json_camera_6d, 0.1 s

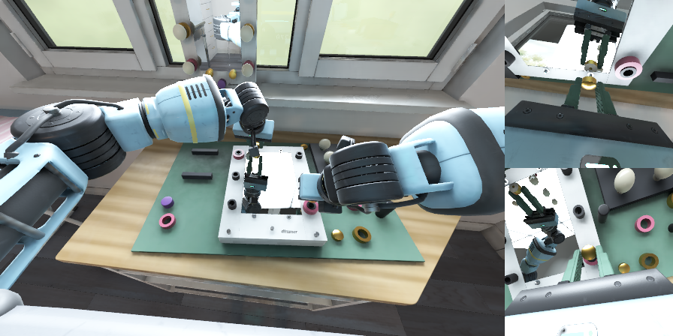R 155 69 420, 5 28 96, 99 8 -8, 26. L 13 -83 581, 9 29 95, -98 -15 14, 27. Base. Camera 457, 0 -67 -74
{"right": {"position": [0.155, 0.069, 0.420], "rotation": [0.098, -0.956, 0.278, 0.994, 0.080, -0.077], "gripper": 0.026}, "left": {"position": [0.013, -0.083, 0.581], "rotation": [-0.185, 0.944, -0.273, -0.979, -0.152, 0.138], "gripper": 0.027}, "base": [0.000, 0.000, 0.000]}

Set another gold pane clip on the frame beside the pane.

{"right": {"position": [0.114, 0.091, 0.406], "rotation": [0.158, -0.949, 0.272, 0.984, 0.130, -0.118], "gripper": 0.017}, "left": {"position": [0.013, -0.084, 0.580], "rotation": [-0.185, 0.944, -0.272, -0.979, -0.152, 0.139], "gripper": 0.017}, "base": [0.000, 0.000, 0.000]}
